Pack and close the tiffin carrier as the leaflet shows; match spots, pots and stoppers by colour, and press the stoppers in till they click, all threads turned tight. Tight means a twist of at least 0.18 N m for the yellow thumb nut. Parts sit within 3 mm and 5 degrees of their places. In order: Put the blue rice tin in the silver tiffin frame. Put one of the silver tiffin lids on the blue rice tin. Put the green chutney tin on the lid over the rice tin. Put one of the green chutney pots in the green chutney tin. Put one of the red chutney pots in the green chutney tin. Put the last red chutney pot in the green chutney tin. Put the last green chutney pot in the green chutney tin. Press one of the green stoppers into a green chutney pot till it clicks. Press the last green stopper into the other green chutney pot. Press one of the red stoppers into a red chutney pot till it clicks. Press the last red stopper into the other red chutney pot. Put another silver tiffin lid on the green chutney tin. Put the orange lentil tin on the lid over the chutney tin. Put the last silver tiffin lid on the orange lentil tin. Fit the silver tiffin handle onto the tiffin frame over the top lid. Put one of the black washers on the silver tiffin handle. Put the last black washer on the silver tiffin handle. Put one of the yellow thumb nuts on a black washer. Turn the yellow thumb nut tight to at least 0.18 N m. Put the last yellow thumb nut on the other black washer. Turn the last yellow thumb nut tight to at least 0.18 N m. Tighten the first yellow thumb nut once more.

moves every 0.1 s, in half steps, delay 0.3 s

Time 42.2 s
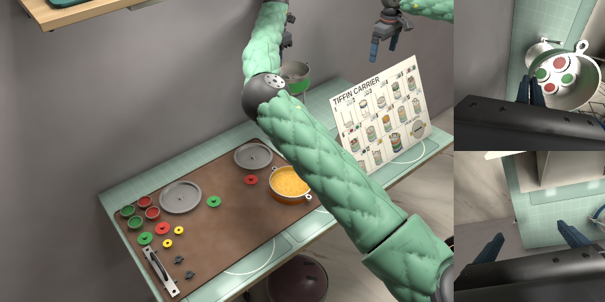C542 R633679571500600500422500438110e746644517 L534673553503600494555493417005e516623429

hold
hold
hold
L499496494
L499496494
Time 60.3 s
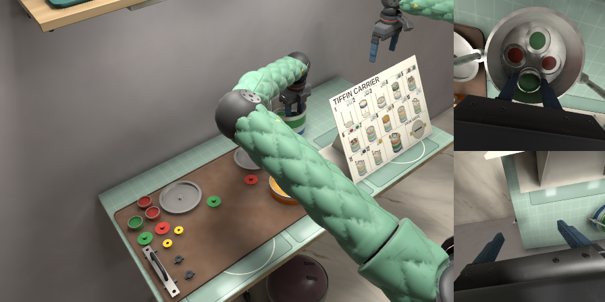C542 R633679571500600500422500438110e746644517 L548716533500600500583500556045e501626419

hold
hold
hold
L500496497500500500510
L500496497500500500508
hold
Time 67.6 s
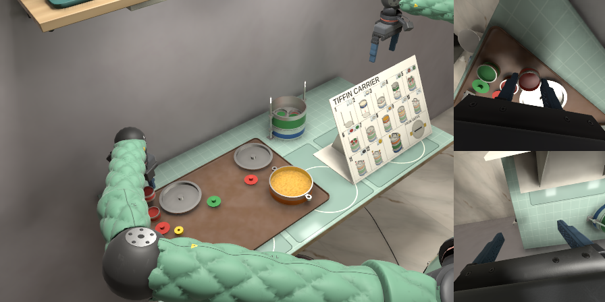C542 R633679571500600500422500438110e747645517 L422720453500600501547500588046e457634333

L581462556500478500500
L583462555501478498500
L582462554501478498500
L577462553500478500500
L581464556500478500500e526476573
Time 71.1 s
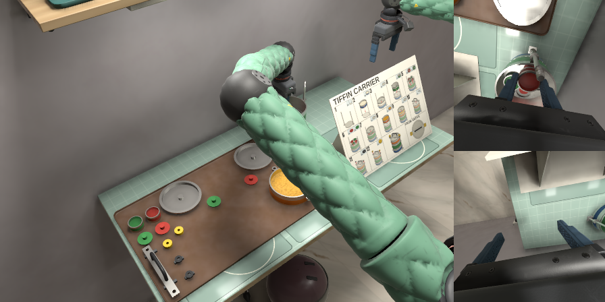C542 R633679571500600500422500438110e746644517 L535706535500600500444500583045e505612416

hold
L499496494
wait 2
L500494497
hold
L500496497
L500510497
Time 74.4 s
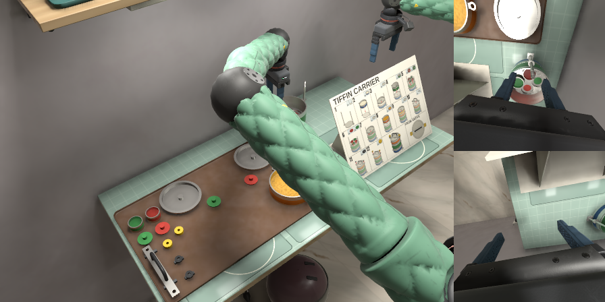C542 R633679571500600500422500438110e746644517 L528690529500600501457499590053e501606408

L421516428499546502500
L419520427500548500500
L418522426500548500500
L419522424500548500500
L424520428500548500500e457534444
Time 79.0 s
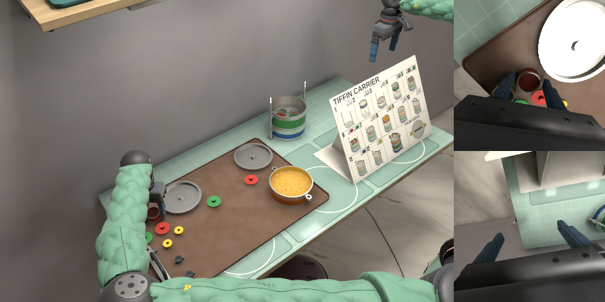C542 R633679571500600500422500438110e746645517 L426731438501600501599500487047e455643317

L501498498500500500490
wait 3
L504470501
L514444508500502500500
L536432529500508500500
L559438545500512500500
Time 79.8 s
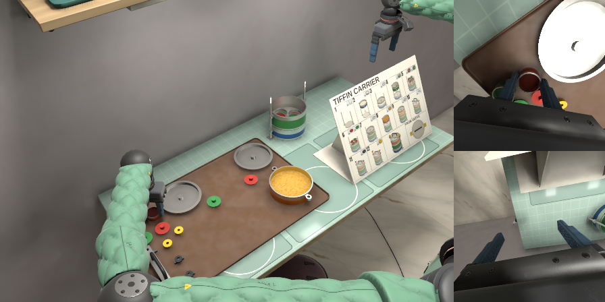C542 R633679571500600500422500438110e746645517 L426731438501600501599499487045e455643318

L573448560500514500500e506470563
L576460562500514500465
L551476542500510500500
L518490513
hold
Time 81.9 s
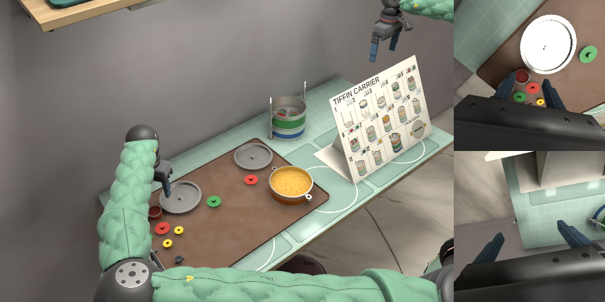C542 R633679571500600500422500438110e746645517 L431715442501600501595500469058e456638320

L500512497
hold
L502496497
hold
hold
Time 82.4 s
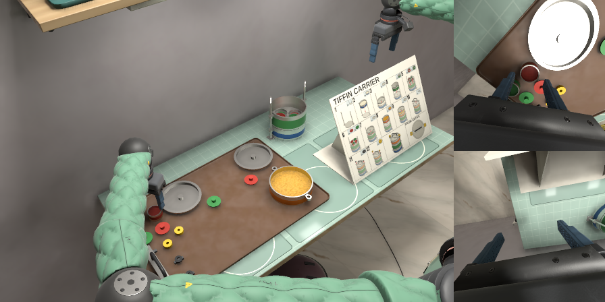C542 R633679571500600500422500438110e746645517 L427721439500600500595500467058e455640317

hold
L500516500
L501532498
L501536498501502498500
L500528500
L501520498
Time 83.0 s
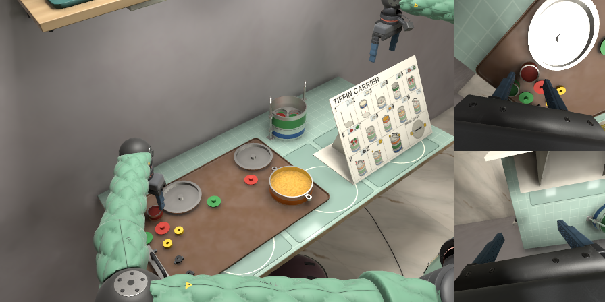C542 R633679571500600500422500438110e746645517 L427721439500600500595500467058e455640317

L501510498
L501504498
L501502498502500501460
L500502497502500501460
L500500497500500500460
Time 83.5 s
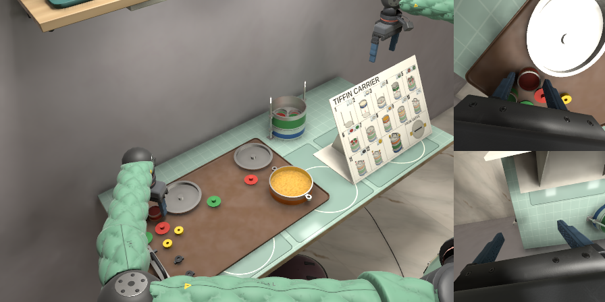C542 R633679571500600500422500438110e746645517 L427730439501600500594499467058e455644318

L501498498500500500460
L501498498500500500490
L501498498500500500490
L501498498500500500490
hold
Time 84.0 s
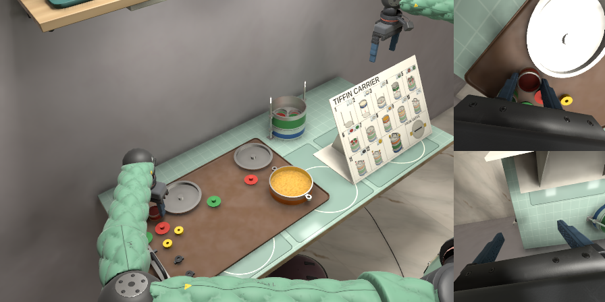C542 R633679571500600500422500438110e746645517 L427731439500600501594500466046e455644318

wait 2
L501470498
L506440502
L523420516500502500500e505470521
L541418532500506500500e506464536
L561432549500510500500e506468554
L573452560500510500500
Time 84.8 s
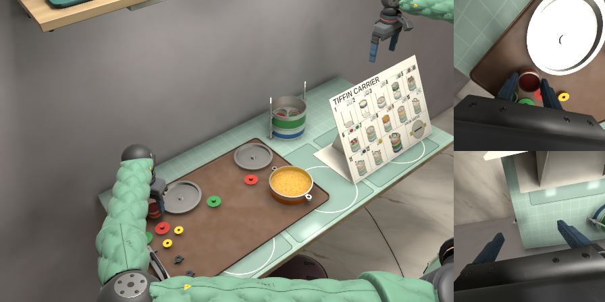C542 R633679571500600500422500438110e746645517 L427727439500600501594500467046e455642318

L576464565500510500500
L579468565500512500500
L580470563500512500500e511480577
L578468563501512498500
L579466565501512498500
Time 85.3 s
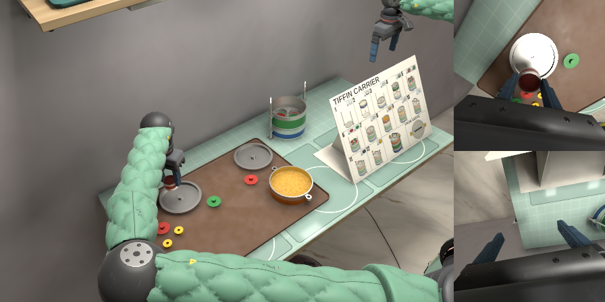C542 R633679571500600500422500438110e746645517 L444709454500600501591500459046e457634328

L579468565500512500500
L579470565500512500500e521484584
L579470565500512500500e526480588
L578468563501512498500
L579466565501512498500
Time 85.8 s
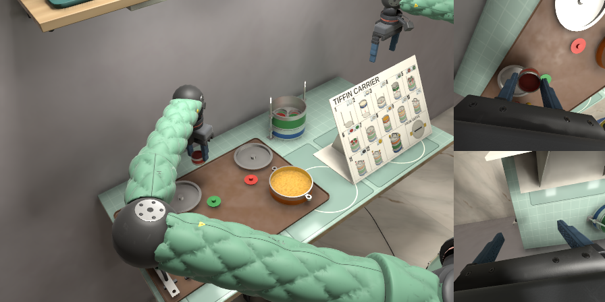C542 R633679571500600500422500438110e746645517 L466701472500600500586500449046e460628346

L578466563502512501500
L579468565502512501500e537488589
L579468565500510500500e540488588
L579468565500512500500e543492590
L579466565501512498500e546494587
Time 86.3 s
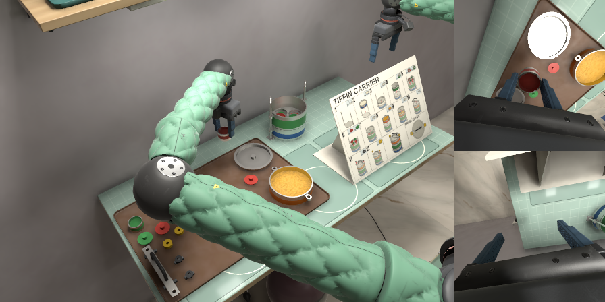C542 R633679571500600500422500438110e746645517 L487693491500600500579500439046e467623366

L579468562501512498500
L578466563502512501500
L576470562502510501500
L579472565501512498500
L581478566500512500500e568504591
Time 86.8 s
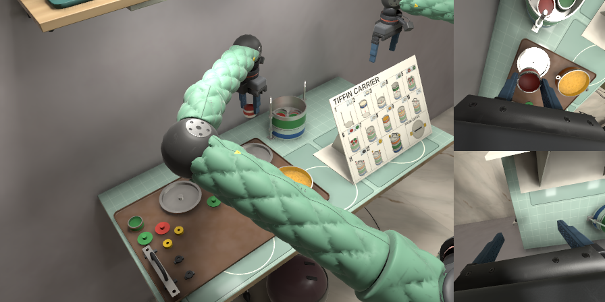C542 R633679571500600500422500438110e746645517 L509685510501600500572500431046e478618386

L578494563502512501500e567510588
L579512562502512501500e566524587
L569538555501510498500e559540582
L566558552501510498500
L553568546502508501500
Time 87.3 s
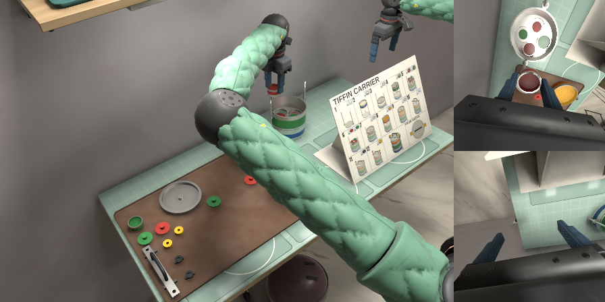C542 R633679571500600500422500438110e746644517 L531680528500600500564500423046e493616406

L550574541502508501500
L536564526
L522554514503502500500
L509536504
L501520498500502500500
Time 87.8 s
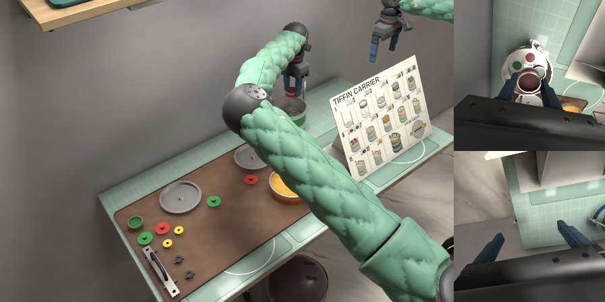C542 R633679571500600500422500438110e746644517 L547694542500600500557500418046e506626423

L500506497
hold
L500498497
hold
hold
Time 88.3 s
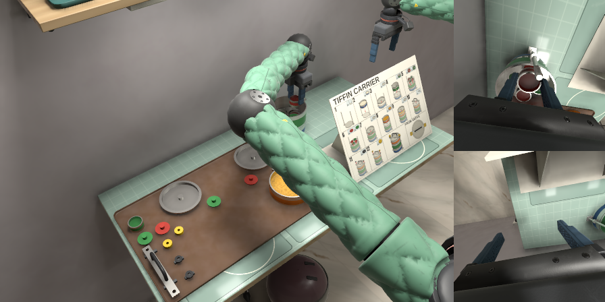C542 R633679571500600500422500438110e746644517 L551706545500600500555500417046e507632426

hold
L498496496
L499494494
L499494494
hold
hold
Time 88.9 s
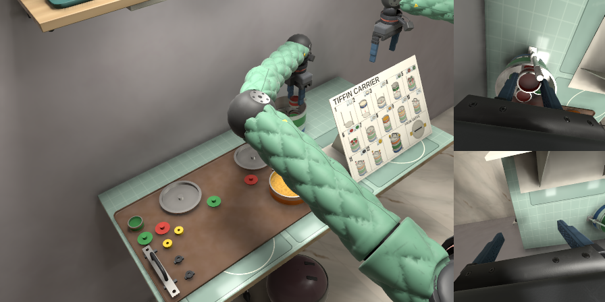C542 R633679571500600500422500438110e746644517 L551706545500600500555500417046e507632426

hold
L501522498
L503544500
L501548498
L500534497
L501522496
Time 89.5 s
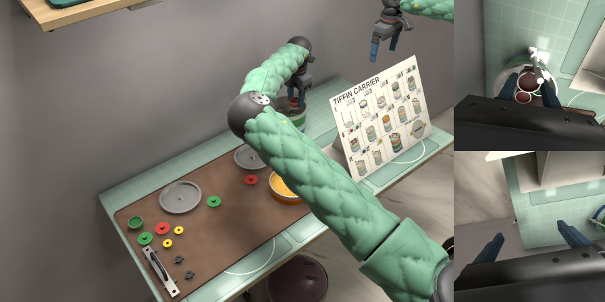C542 R633679571500600500422500438110e746644517 L551710545500600500555500417046e507633426

L501510496
L500504497
hold
L500498497
hold
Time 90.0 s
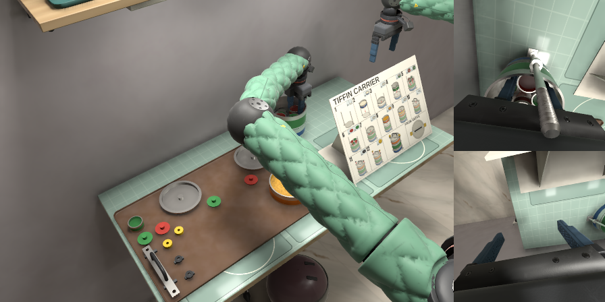C542 R633679571500600500422500438110e746644517 L551718545500600500555500417046e507638427

hold
L500498497500500500510
L500498497500500500507
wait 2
L498480496e515500511
L497454493
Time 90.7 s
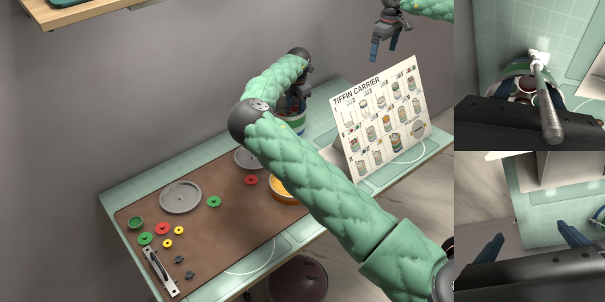C542 R633679571500600500422500438110e746644517 L551718545501600500555500417056e507638428

L489428487500504500500
L476414475500508500500
L460410464500512500500
L446422451500516500500
L438432446500520500500
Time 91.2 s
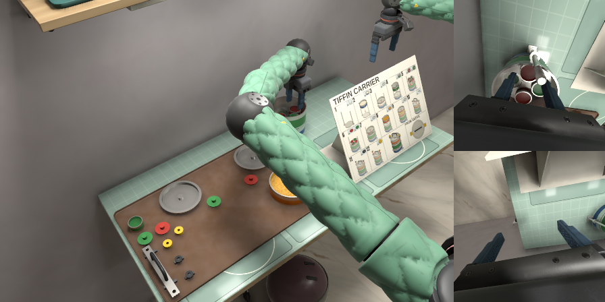C542 R633679571500600500422500438110e746645517 L549707544500600500554500416053e506633426

L433434442500522500500e461480455
L430446440500522500505e461484452
L426460435500524500500e456496448
L422480431500526500500e453506446
L423500432498524499500
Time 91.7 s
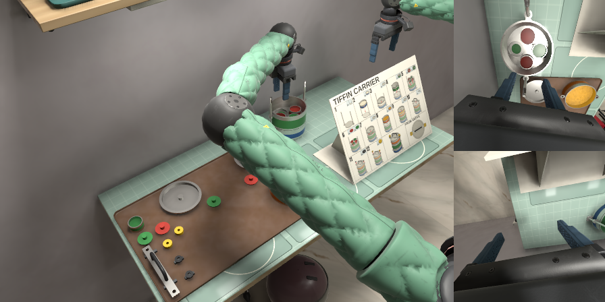C542 R633679571500600500422500438110e746644517 L534688531500600501538501408053e494623411

L420512430498524499500
L417518430499526502500
L422518431499526502500
L423518429500526500500e461526442
L422518431500526500500e463524441
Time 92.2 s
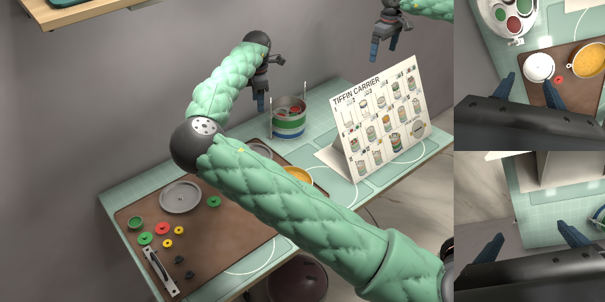C542 R633679571500600500422500438110e746644517 L514686514501600501518501402058e479622391

L422518431500526500500e467528444
L422520431500524500500e468532442
L419520431500524500500e471532445
L420518430500526500500e474528444
L422518431499526502500e479524448
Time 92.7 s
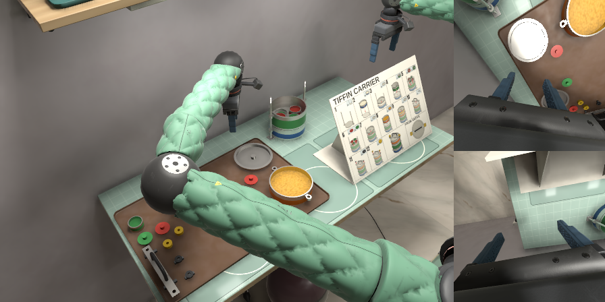C542 R633679571500600500422500438110e746644517 L490692494500600501490501400058e467628370

L420518430499526502500e480526446
L422518431500526500500e481530447
L420520430500524500500e484528447
L420520430500524500500e486528451
L422518431500526500500e488526455
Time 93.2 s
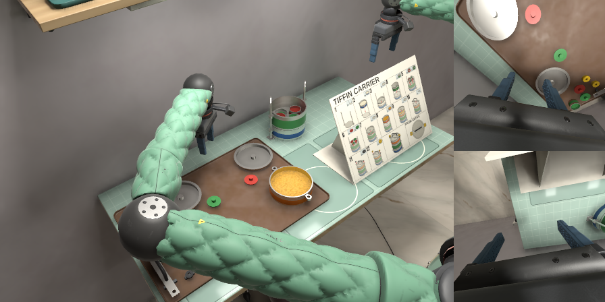C542 R633679571500600500422500438110e746645517 L471698477500600501468501405058e459634350

L422518431500526500500e491524451
L423520432500524500500e492526460
L422520431499524502500e494524461
L420520430499526502500e495522462
L420518433500526500500e497522463
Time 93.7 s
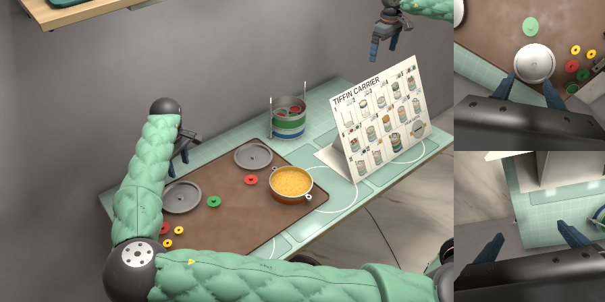C542 R633679571500600500422500438110e746645517 L447704457501600501444501417058e456640331

L419520431500526500500e498524462
L423520432500524500500e499520467
L430528437500522500500
L443538449500518503500
L461540465500512503500
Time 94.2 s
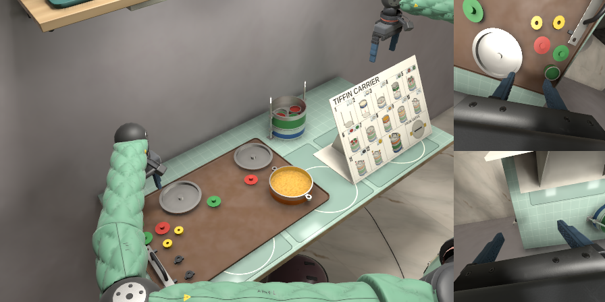C542 R633679571500600500422500438110e746645517 L425710439501600500426501433058e455645316

L482532484500506500500
L496520495500502500500
L501508498
hold
hold
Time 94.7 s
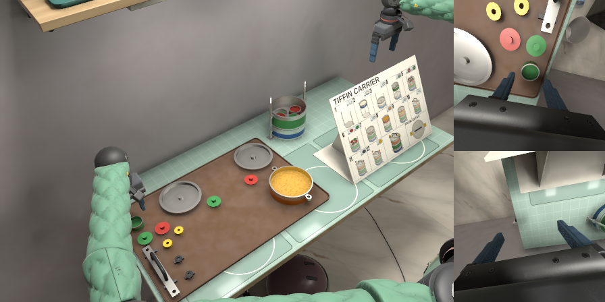C542 R633679571500600500422500438110e746645517 L413720429501600500418501443058e454650309

hold
hold
L503498500
hold
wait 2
L501516496
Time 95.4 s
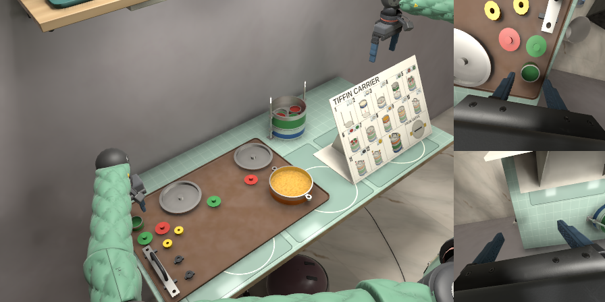C542 R633679571500600500422500438110e746645517 L414721429500600500418500443058e454651309

L499534494499502502500
L499538494
L500528497500500500500
L500518497e498504520
L501510498
L501504498
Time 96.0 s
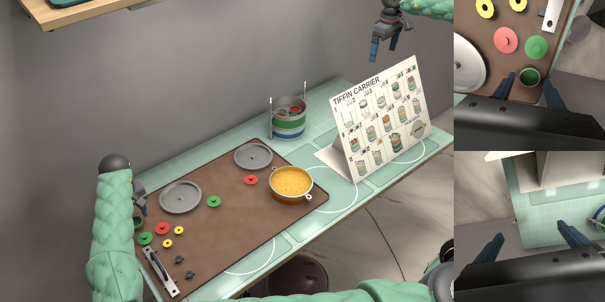C542 R633679571500600500422500438110e746645517 L414727429500600500418499443058e454653309

L501500498500500500460
L501500498500500500460
L501500498500500500460
L501500498500500500460
L501500498500500500490
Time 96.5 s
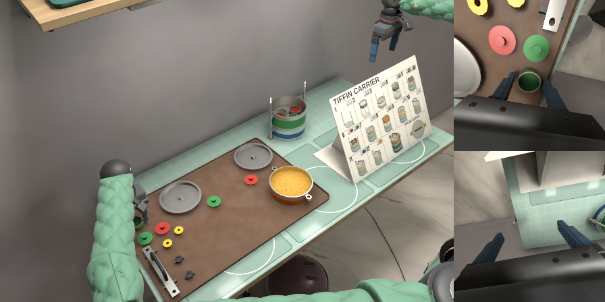C542 R633679571500600500422500438110e746645517 L413731429500600500418500443058e454653310

L501500498500500500490
L501500498500500500490
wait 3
L509474504
L521450515
L540442536
L560450553
L571456566e500476562
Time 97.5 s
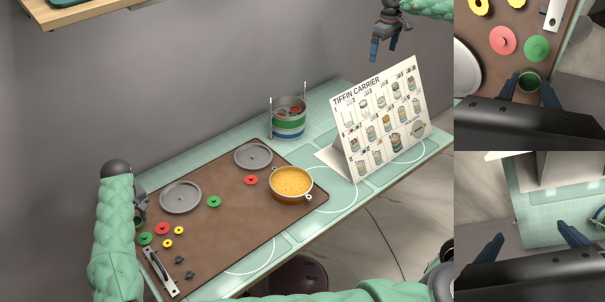C542 R633679571500600500422500438110e746645517 L414729429500600500418500443046e454653310

L572462567
L576464569
L575466567
L574464565e505484575
L572466564e508482575
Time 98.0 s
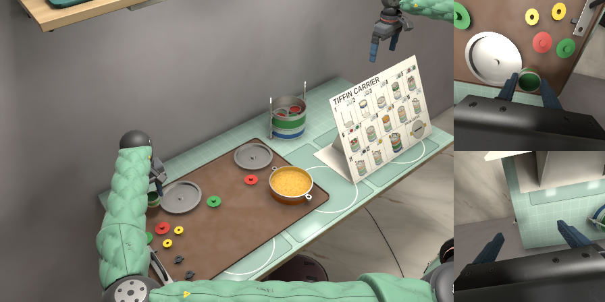C542 R633679571500600500422500438110e746645517 L429717444499600500418499443046e454647320

L572466567e510484579
L572468567e511486580
L575466567e515484582
L574466565e518484582
L571466566
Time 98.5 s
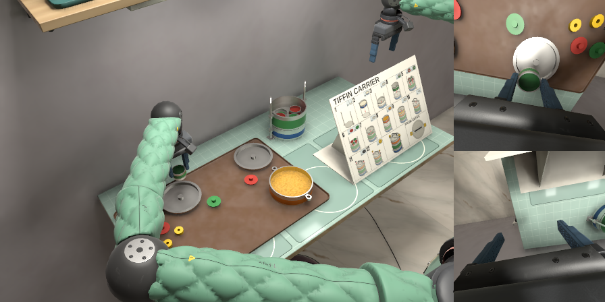C542 R633679571500600500422500438110e746645517 L448709461499600500418499443046e456642336

L571464566
L570468563
L574466565e530486588
L572466564e533486588
L575464567e536490587
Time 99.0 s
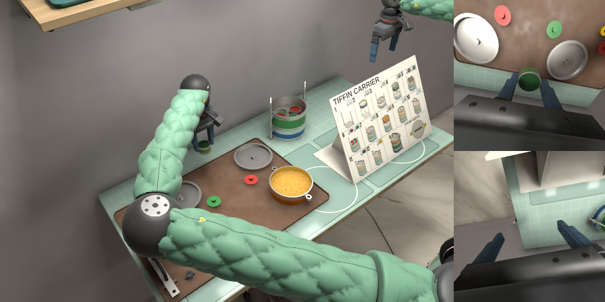C542 R633679571500600500422500438110e746645517 L470699482500600499418499443046e460636355

L571466566e540490588
L569468565e543490588
L574466565e547492588
L575466567e552492589
L572466564e554494586
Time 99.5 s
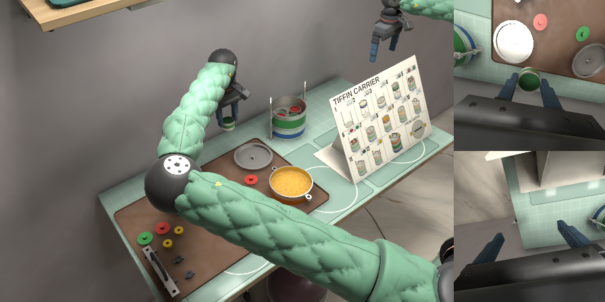C542 R633679571500600500422500438110e746645517 L490691501500600499418499443046e468631376

L572466564e557498588
L574470565e563498587
L571476566e567500588
L572486567
L575504567
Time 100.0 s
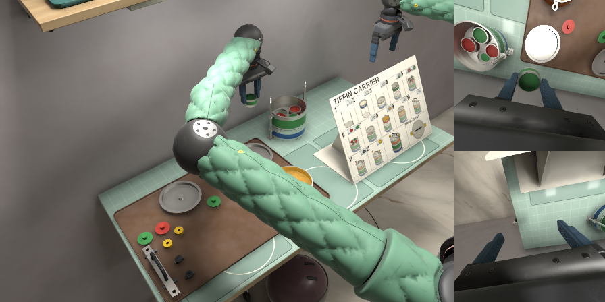C542 R633679571500600500422500438110e746645517 L508683518500600499418499443046e481626396

L564534558
L552560547
L544578539
L535580530
L524570518e531546539
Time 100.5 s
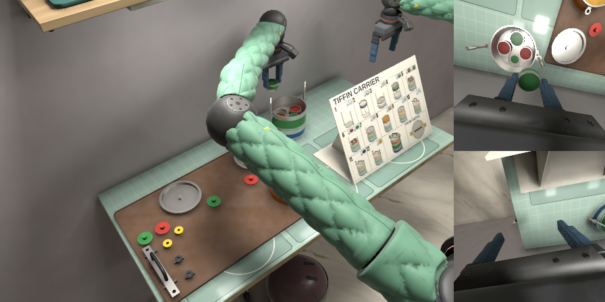C542 R633679571500600500422500438110e746644517 L528681538500600499418499443046e497627416

L514556508
L504534501
L501518498
L500506497
hold
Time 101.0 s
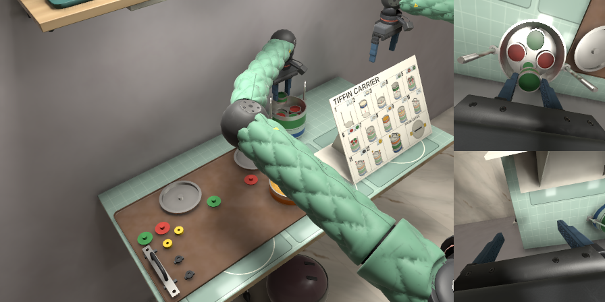C542 R633679571500600500422500438110e746644517 L538703547500600499418499443046e503637424

hold
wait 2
L498496496
L497496493
hold
hold
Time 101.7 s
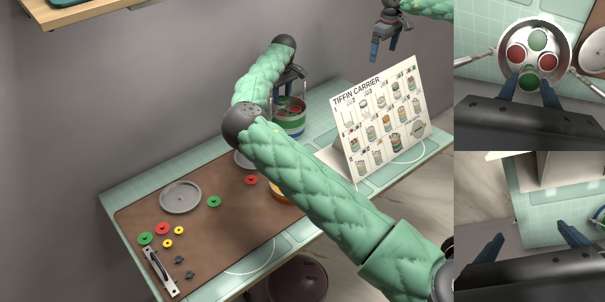C542 R633679571500600500422500438110e746644517 L538706547500600500418500443046e503639425

hold
L503520500
L502542501
L502546501
L498532499
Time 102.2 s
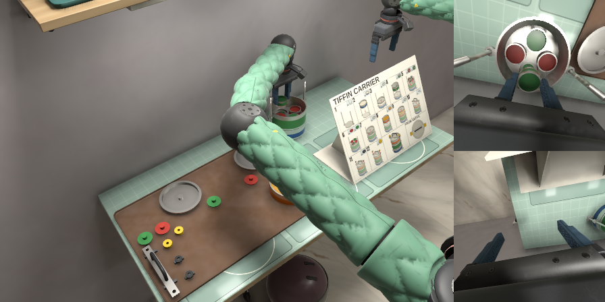C542 R633679571500600500422500438110e746644517 L538707547500600500418500443046e503639424

L499520494
L501510496
L500504497
hold
L500498497
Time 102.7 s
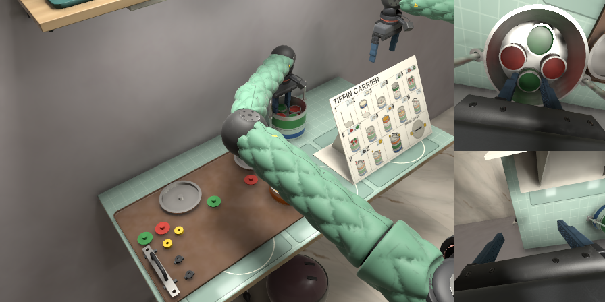C542 R633679571500600500422500438110e746644517 L538717547500600500418499443046e503644426

hold
hold
L500496497500500500510
L500496497500500500507
hold
hold
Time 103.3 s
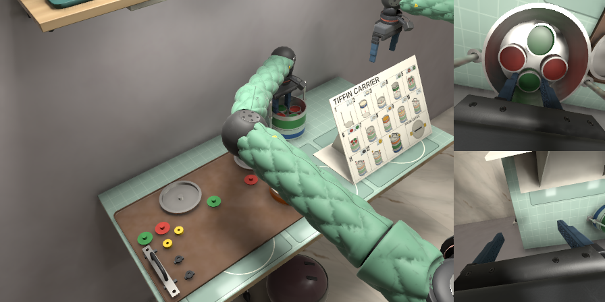C542 R633679571500600500422500438110e746644517 L538718547500600500418500443046e503645426

L501480496
L501452496
L496422492
L492404484
L486392475e503454490
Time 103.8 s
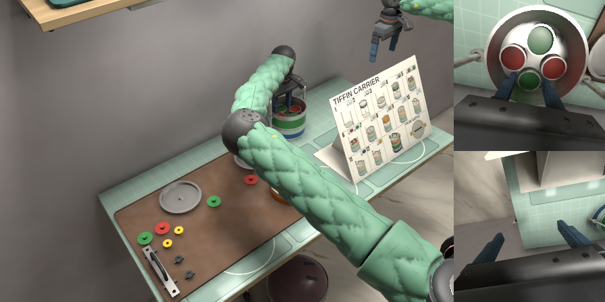C542 R633679571500600500422500438110e746644517 L538715547500600500418500443053e503645426

L480396466e497454483
L470410453
L460434436
L447460420500500500477
L443492412
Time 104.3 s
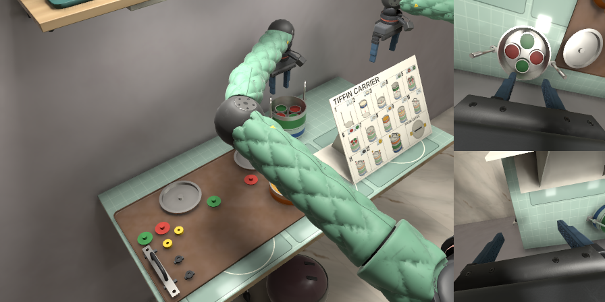C542 R633679571500600500422500438110e746644517 L534689541499600500418500443053e500631420

L439512407e440510432
L441524408e445514433
L441528408e445520429
L441532411e449528431
L441534411e453526429
